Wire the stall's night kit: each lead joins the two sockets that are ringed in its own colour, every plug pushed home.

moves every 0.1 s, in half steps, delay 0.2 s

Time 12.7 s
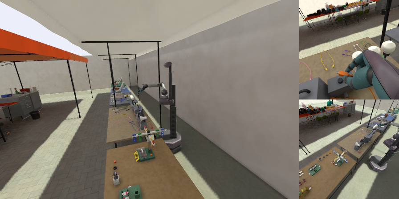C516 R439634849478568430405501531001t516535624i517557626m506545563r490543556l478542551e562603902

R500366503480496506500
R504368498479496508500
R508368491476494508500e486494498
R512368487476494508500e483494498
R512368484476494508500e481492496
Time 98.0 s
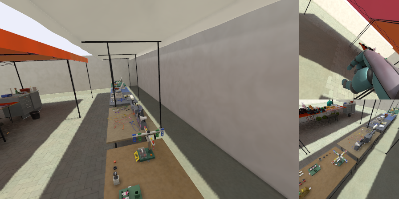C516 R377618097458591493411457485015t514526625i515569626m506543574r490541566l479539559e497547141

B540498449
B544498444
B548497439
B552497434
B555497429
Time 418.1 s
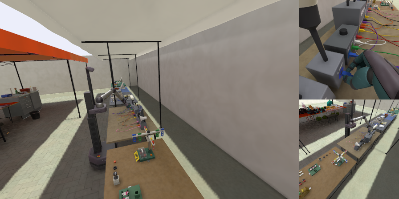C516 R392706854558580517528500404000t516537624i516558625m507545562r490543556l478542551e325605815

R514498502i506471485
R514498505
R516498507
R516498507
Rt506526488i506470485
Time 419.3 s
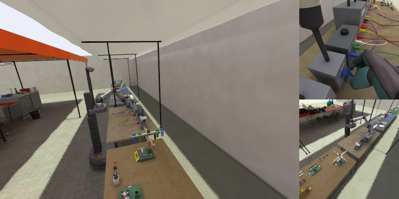C516 R393706855558580516528500404000t515538624i516559625m507545562r490543556l478542551e326607815

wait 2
Rt502522491i504478491
Rt500508498i501492498
Rt500499500i500501500
Rt500497500i499503500
Rt500496499i499505499
Rt500490500i500510500m500499505r500500503l501498502
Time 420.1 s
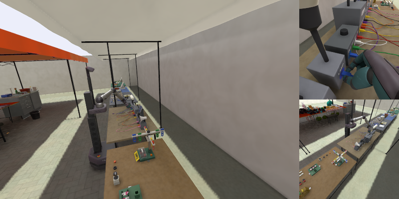C516 R393706854558580517528500404001t515536624i516559626m507545562r490543556l478542551e326605815

Ri500507500m500499504r500499504l500499503
Rt500494500m500499508r500498507l501498506
R496496499m499500506r500499504l500499504
R490486496m499500506r500501503
R481472493m500500502r500500502l500500502
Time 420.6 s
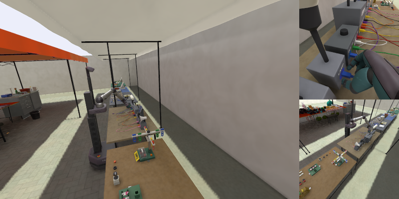C516 R393706854558580517528500404015t515526624i515568625m507544567r490541560l478540554e326605815

R468458484500506500500m500500502r500500502
R460452476500516500500m500500502
R458462466500528500500r500500501l501500501
R463480460500538500500r500499501l501500501
R469496454500544500500
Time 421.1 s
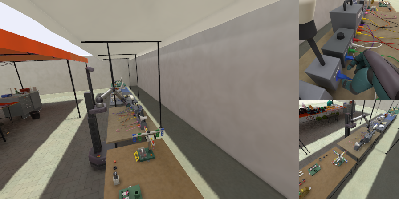C516 R389700852558580515525500403015t515525624i516569625m506543573r490541564l478540558e324599813

R475500454503548500500r500499501e507514504
R475504454503548500500
R475504454503548500500
R473504453500548500500
R475502454501548499500
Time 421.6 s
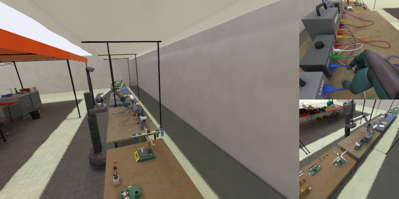C516 R382698843561580497494501400015t515525624i516569625m506543574r490540566l479539559e324599813

R473502456501548499500
R472504457501548499500
R468504459501548501500e536512482
R466502460501546501500e542508476
R465500461501548501500e549510472
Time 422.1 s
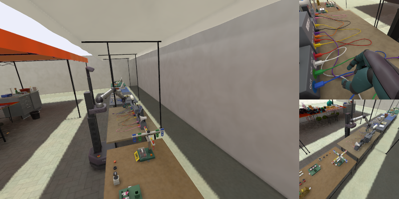C516 R377699833557579477460502409015t515525624i516569625m506543574r490540566l479540559e328601812

R464500463501548501500e544506470
R459502464501548501500e550506465
R458500466501546501500e555506459
R454500467501546501500e555506456
R452498469501548501500e554504452
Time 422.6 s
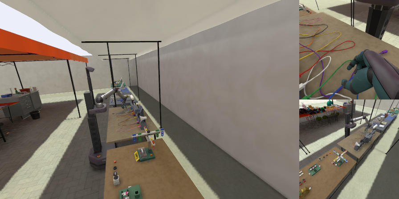C516 R369700824545580460431503428015t515525624i516569625m506543574r490540566l479540559e338602806

R450498472503548500500e554502446
R448498473503548500500e556506440
R447498475503548500500e559510435
R447498478503548503500e557512430
R450496480503548503500e556516429
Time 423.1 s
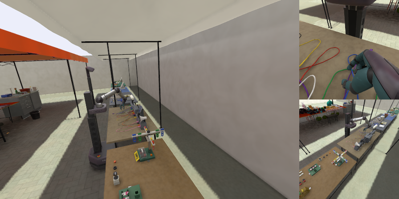C516 R358700818528581448410504456015t515525624i516569625m506543574r490540566l479540559e350602795

R453496480503548503500e556522423
R457498481501548501500e554528419
R461498483503548500500e551528414
R466498484503548500500e548534411
R468498487503548500500e544538410
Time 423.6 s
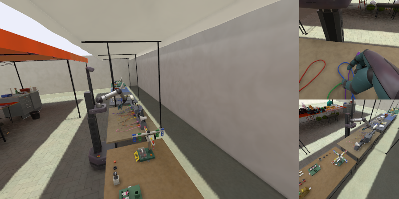C516 R347700813508582443401503490015t515525624i516569625m506543574r490540566l479540559e362606779

R471498487501548501500e538540407
R473498488501548501500e534546406
R476498488501548501500e530552401
R478498488503548500500e524550399
R481498491503548500500e514532412
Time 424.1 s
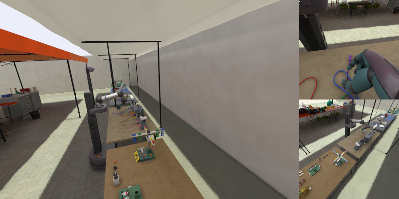C516 R339700811488582444403503525015t515525624i516569625m506543574r490540566l479540559e371613760

R481498491503548500500e507516419
R483498492501546501500e505522419
R484498491501548501500e502524416
R486498492501548501500e498518418
R487498490501548501500e494502425
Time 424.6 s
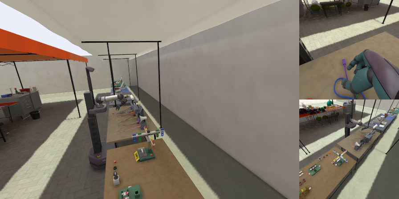C516 R335700810470583453418502557015t515525624i516569625m506543574r490540566l479540559e374620741

R487498493501548501500e489490430
R488498492500548500500e488488434
R488500492501546499500e485486434
R487498490501546499500
R486500492503548500500
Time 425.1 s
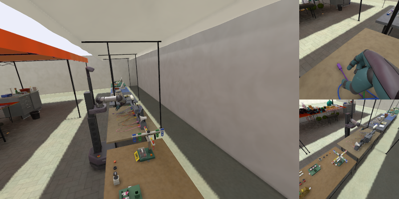C516 R331700809455583467443502582015t515525624i516569625m506543574r490540566l479540559e373621725

R486498492501548501500
R486498492501548501500
R486498492500548500500
R486500492501546499500
R486502492501546499500
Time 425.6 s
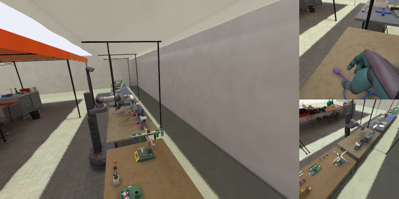C516 R328700808446583485475501597015t515525624i516569625m506543574r490540566l479540559e369617712

R483518492503540500500
R480532495501532501500
R483542498
R486542500500508500500
R492530500
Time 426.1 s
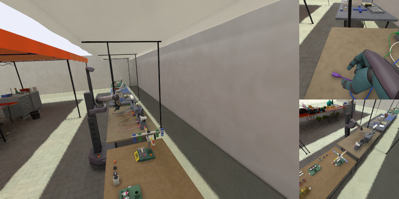C516 R325702807444583504506500600015t515525624i516569625m506543574r490540566l479540559e366611706

hold
hold
hold
hold
hold
hold
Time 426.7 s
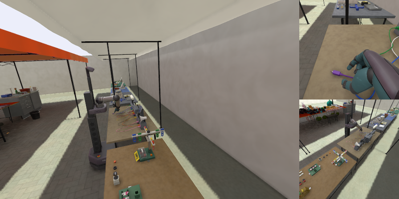C516 R324708808445583505510500600016t515525624i516569625m506543574r490540566l479540559e367615708

R497500500
hold
hold
R499500501
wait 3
R489504503
R478510506
R465518511500498500500
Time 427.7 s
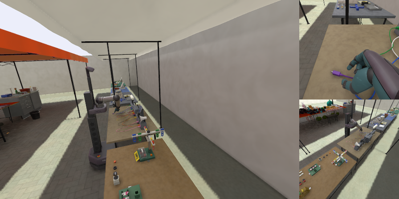C516 R324708808445583505510500600016t515525624i516569625m506543574r490540566l479540559e367615708

R459524514500496500500
R464528512
R472530509
R482526505
R487522502
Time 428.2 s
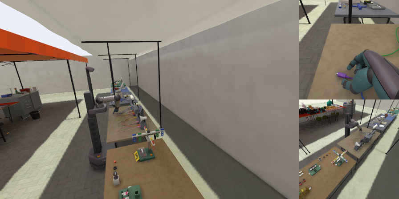C516 R317712810444583504508500600016t515525624i516569625m506543574r490540566l479540559e370616715

hold
hold
hold
hold
Rt499503500i499496500
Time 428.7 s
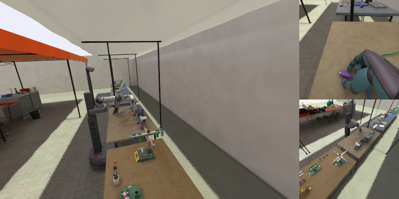C516 R315716811444583504508500600015t516525624i516569625m506543574r490540566l479540559e372619719

hold
Ri500495500
Rt500503500i501495500
Ri501495500
Rt500503500i500495500
Rt500503500i500495500
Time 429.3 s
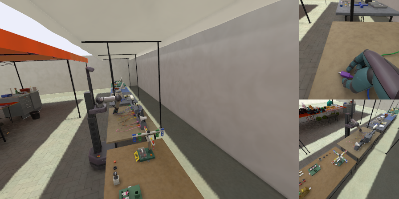C516 R315716811444583504508500600009t515529624i516563626m506543574r490540566l479540559e372619719

Rt499503500i500495500
Rt500503500i501495500
R499500499t500504500i501494500
Rt500504499i501494498
Rt501514495i503485493m500500497r500500498l500500499
